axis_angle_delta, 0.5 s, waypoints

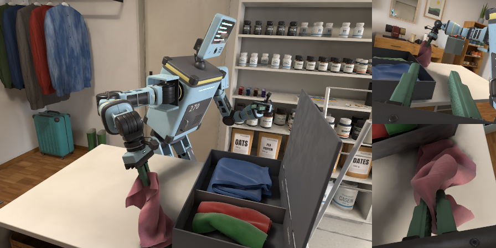R 369 -699 992, 30 8 -95, 28 -96 1, 8. L 388 196 1064, -4 -99 15, -100 4 0, 40. Base. Camera 887 -1198 1467, -55 76 -35, 80 60 4

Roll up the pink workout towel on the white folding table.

right position: -3.6 2.1 5.6; rotation: 0.42 -0.91 -0.01 2.0; gripper: 0.4
left position: 0.0 0.0 0.0
